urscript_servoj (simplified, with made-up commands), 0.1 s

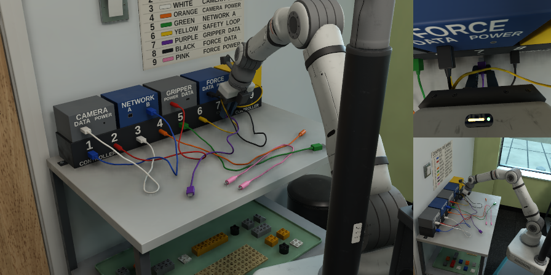R joints -1 33 87 15 37 -32, 740 47 40, 40 17 -90, 39 -92 0, 17. Torso joints 287. Camera -541 491 574, 87 -26 -42, -29 -96 -2
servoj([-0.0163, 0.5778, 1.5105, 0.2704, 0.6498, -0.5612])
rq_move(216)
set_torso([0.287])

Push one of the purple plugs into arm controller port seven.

servoj([-0.0178, 0.5790, 1.5075, 0.2690, 0.6512, -0.5587])
rq_move(255)
